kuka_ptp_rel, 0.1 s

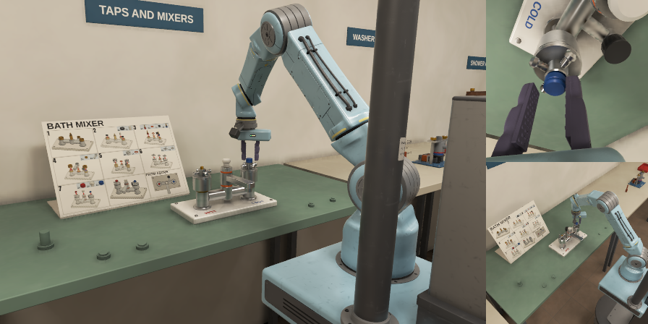R joints -16 34 -29 96 2 64 7, 584 -35 159, 0 0 -100, 71 71 0, 29. Torso joints 532. Base. Camera -381 664 397, 80 -57 -21, -58 -82 1

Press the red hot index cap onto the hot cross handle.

PTP_REL {A1 0.03, A2 -0.28, A3 -0.10, A4 -0.37, A5 -0.45, A6 0.68, A7 -0.10}
GRIP(34.9)
